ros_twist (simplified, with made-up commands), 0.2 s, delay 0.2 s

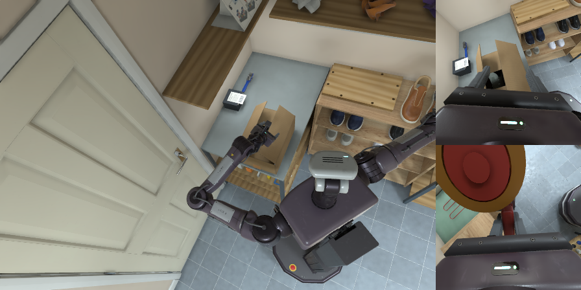R 30 -806 1013, -46 -10 -88, 2 99 -12, 22. L 499 -70 1184, 39 -63 -67, -92 -29 -26, 80. Base. Camera -69 231 2394, 47 -3 -88, -47 -85 -23

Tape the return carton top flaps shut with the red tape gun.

right_twist: {linear: {x: 0.000, y: 0.003, z: -0.057}, angular: {x: 0.00, y: 0.00, z: 0.00}}
right_gripper: {position: 0.000}
left_twist: {linear: {x: 0.002, y: 0.001, z: -0.058}, angular: {x: 0.00, y: 0.00, z: 0.00}}
left_gripper: {position: 0.080}
cmd_vel: {linear: {x: 0.000, y: 0.000}, angular: {z: 0.00}}
